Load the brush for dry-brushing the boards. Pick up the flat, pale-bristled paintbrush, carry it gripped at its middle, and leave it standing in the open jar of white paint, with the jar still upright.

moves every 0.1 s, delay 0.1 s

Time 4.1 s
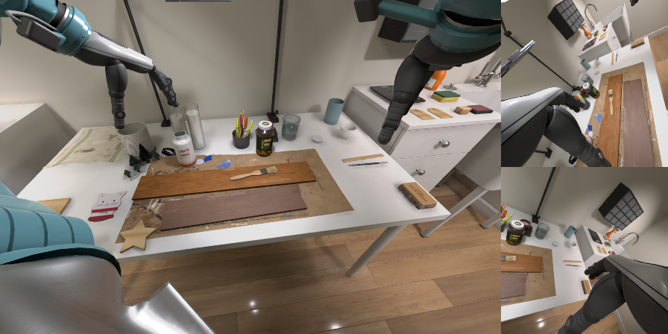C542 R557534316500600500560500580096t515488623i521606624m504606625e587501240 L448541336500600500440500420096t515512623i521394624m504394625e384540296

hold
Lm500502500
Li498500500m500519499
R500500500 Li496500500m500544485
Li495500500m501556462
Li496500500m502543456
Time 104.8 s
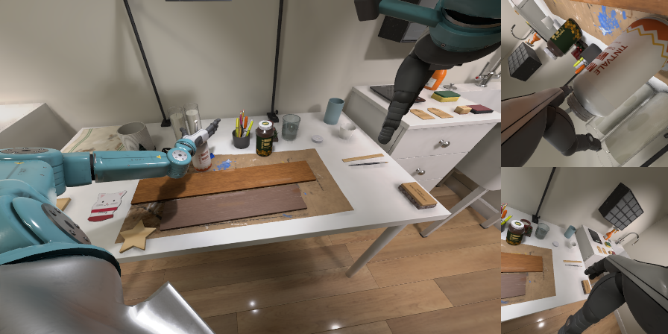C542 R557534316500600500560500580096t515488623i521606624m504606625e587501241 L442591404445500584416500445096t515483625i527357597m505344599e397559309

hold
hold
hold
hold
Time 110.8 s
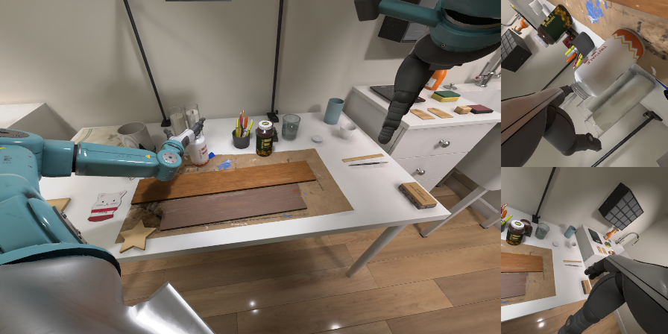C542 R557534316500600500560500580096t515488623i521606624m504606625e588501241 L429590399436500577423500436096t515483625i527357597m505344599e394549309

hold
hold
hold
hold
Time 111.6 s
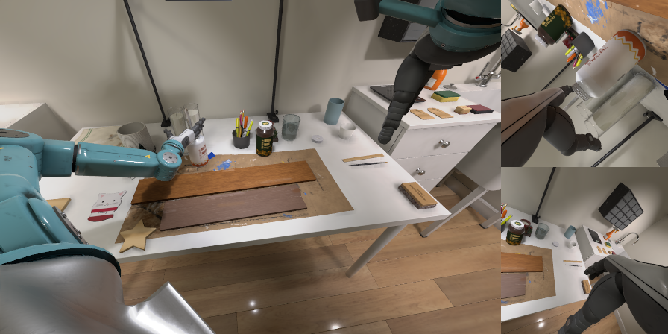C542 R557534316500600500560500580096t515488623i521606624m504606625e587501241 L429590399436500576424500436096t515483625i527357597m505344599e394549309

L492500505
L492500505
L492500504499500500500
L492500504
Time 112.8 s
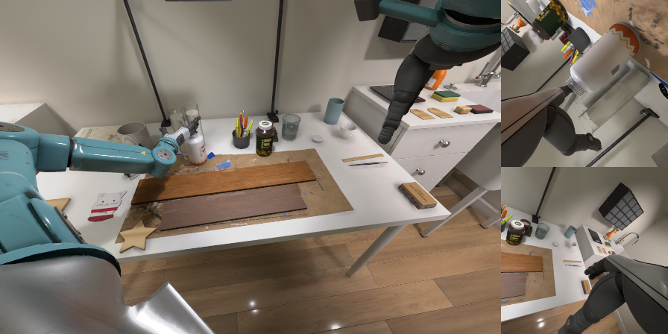C542 R557534316500600500560500580096t515488623i521606624m504606625e587501241 L424590402436501576424500436096t515483625i527357597m505344599e393546309

hold
hold
hold
hold
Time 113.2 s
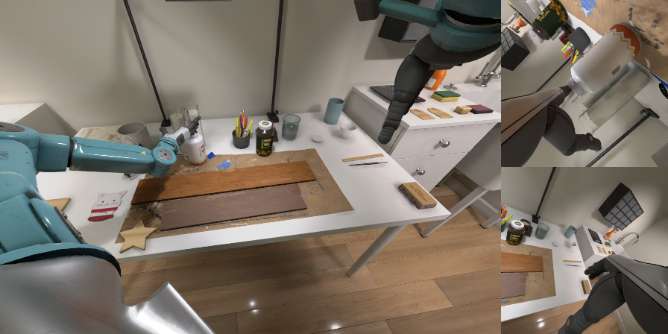C542 R557534316500600500560500580096t515488623i521606624m504606625e587501241 L424590402436501576424500436096t515483625i527357597m505344599e393546309

hold
L499500501
L497500502
L496500503
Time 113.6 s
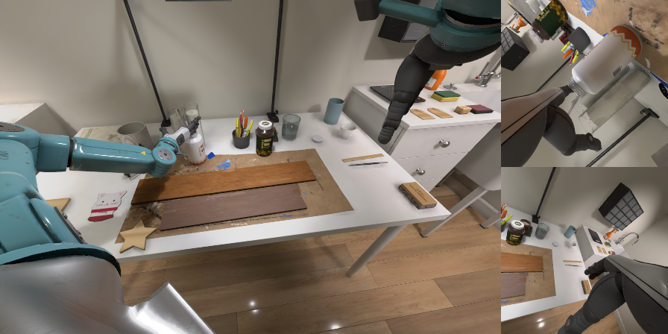C542 R557534316500600500560500580096t515488623i521606624m504606625e587501241 L424590402436501576424500436096t515483625i527357597m505344599e393546309

L496500503
L496500502501500500500
L496500502
hold
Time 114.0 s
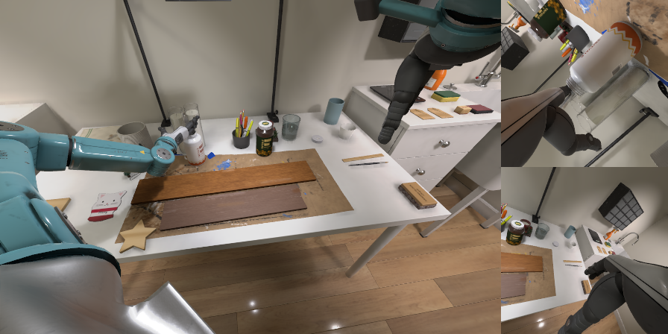C542 R557534316500600500560500580096t515488623i521606624m504606625e587501241 L422590403436500576424500436096t515483625i527356597m505344599e393545309

L499500501
hold
hold
hold
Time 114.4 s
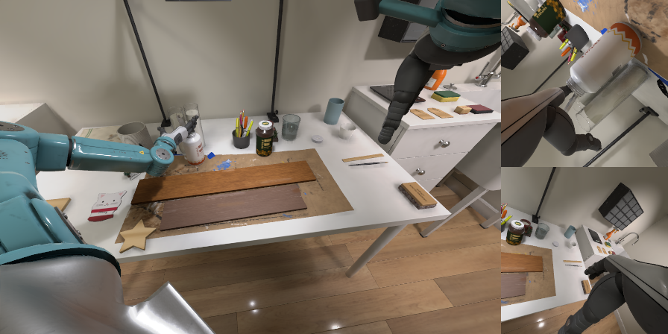C542 R556534316500600500560500580096t515488623i521606624m504606625e587501241 L422590404436500577423500436096t515483625i527356597m505344599e393545309

hold
hold
hold
hold
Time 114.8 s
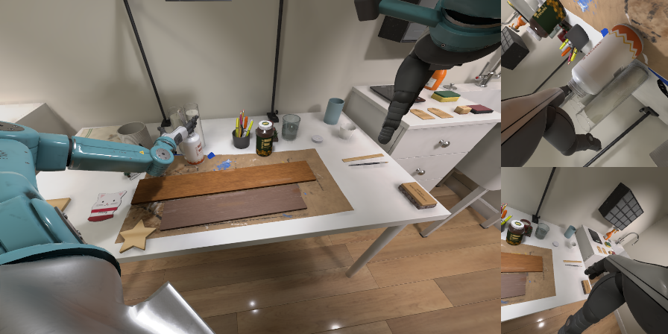C542 R557534316500600500560500580096t515488623i521606624m504606625e587501241 L422590404436500576424500436096t515483625i527357597m505344599e393545309

hold
hold
hold
hold
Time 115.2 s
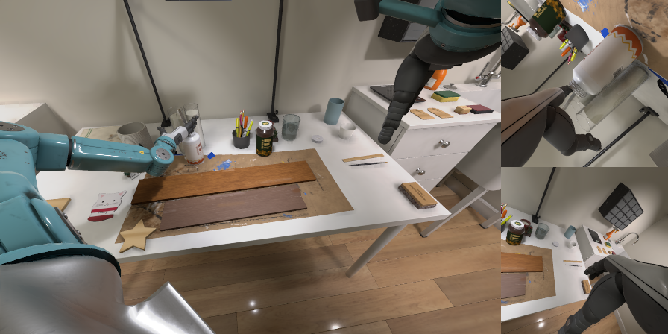C542 R557534316500600500560500580096t515488623i521606624m504606625e587501241 L422590404436500576424500436096t515483625i527357597m505344599e393545309

L497500502
L494500503
L493500504
L493500504
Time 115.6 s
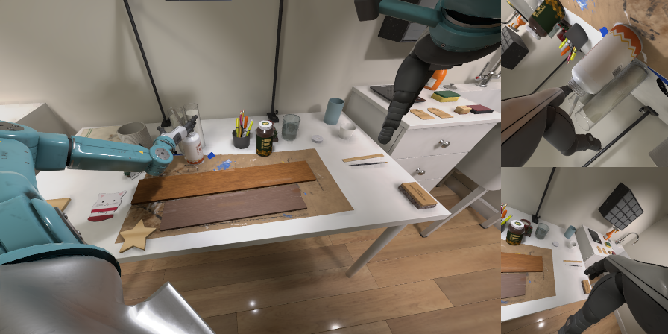C542 R556534316500600500560500580096t515488623i521606624m504606625e587501241 L421590404436500576424500436096t515483625i527357597m505344599e393545309

L492500504
L492500503
L496500502
hold
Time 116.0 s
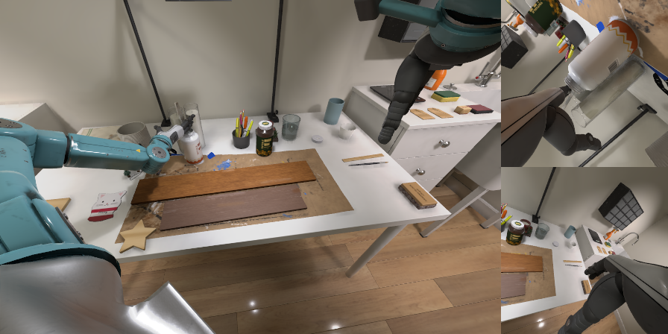C542 R556534316500600500560500580096t515488623i521606624m504606625e587501241 L417589406436500576424500436096t515483625i527356597m505344599e393544309

hold
hold
hold
hold
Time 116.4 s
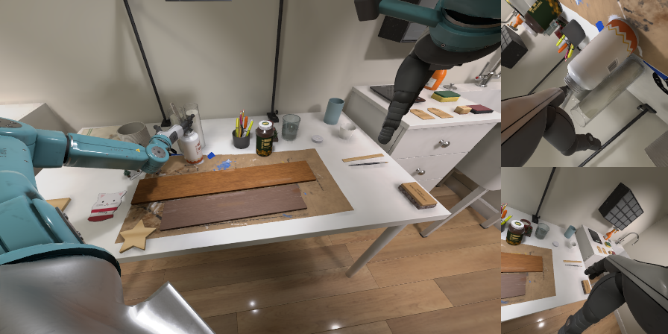C542 R557534316500600500560500580096t515488623i521606624m504606625e587501241 L417590406436500576424500436096t515483625i527357597m505344599e393544309

hold
hold
hold
hold
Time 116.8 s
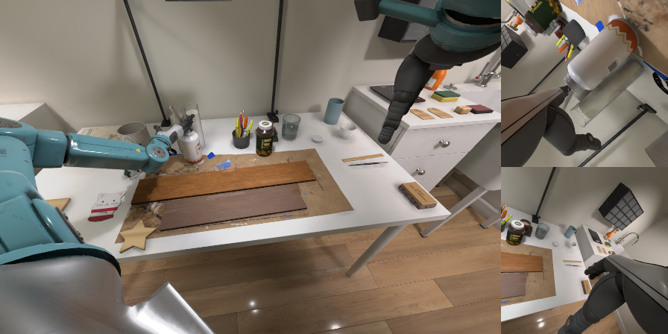C542 R557534316500600500560500580096t515488623i521606624m504606625e587501241 L417590406436500576424500436096t515483625i527357597m505344599e393544309

hold
hold
L499500500
L498500501
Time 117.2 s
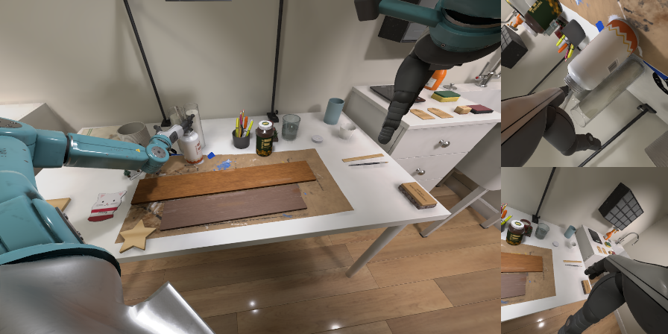C542 R557534316500600500560500580096t515488623i521606624m504606625e587501241 L417590406436500576424500436096t515483625i527357597m505344599e393544309

L497501502499500501500
L497500502
L496500502500500500500
L496500502
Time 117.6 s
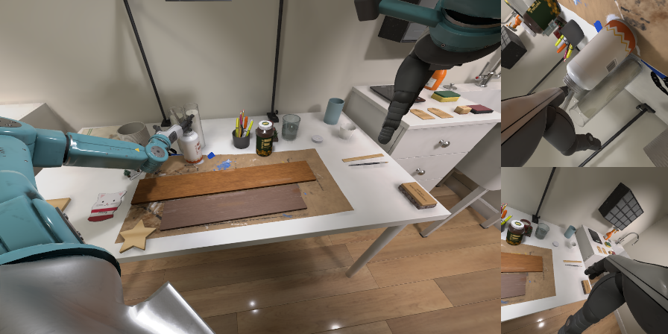C542 R556534316500600500560500580096t515488623i521606624m504606625e587501241 L416590407436500577423499436096t515483625i527357597m505344599e393543309

L497500502
hold
L499500501
hold
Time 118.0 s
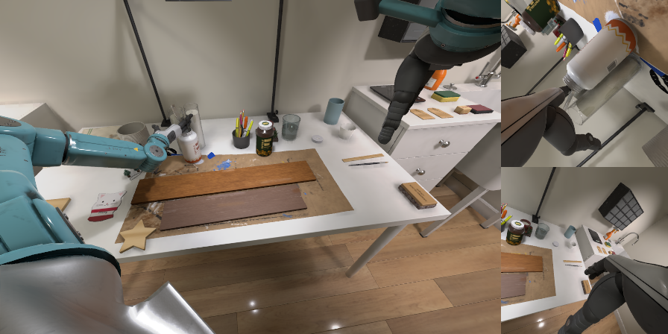C542 R557534316500600500560500580096t515488623i521606624m504606625e587501241 L415590407436500577423500436096t515483625i527357597m505344599e393543309

L500500500
hold
hold
hold
